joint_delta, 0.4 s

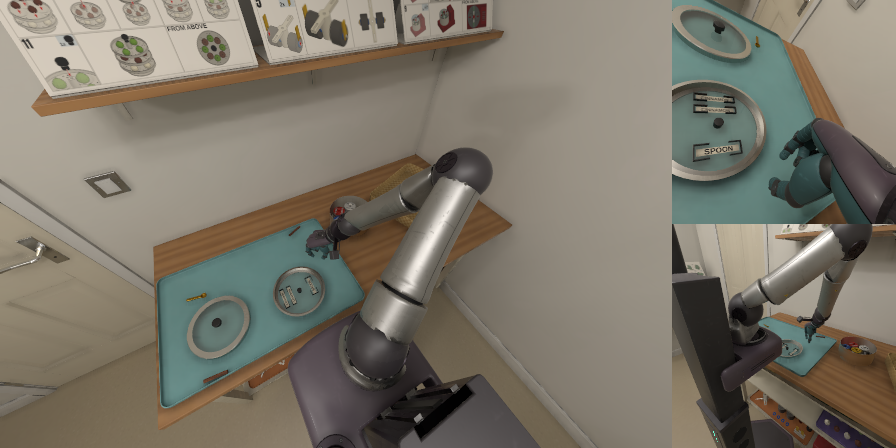R joints 62 55 46 119 5 11 -87, 448 -43 962, 0 0 -100, 66 75 0, 16, tips 15 25 125, 15 68 126, 6 44 74, -10 40 66, -22 39 59. Torso joints 823. Base. Camera 9 115 1704, 56 -31 -77, -48 -88 0

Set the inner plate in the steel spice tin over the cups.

R396526497614512321533500t501501500i500500500m500500500r500500500l500500500
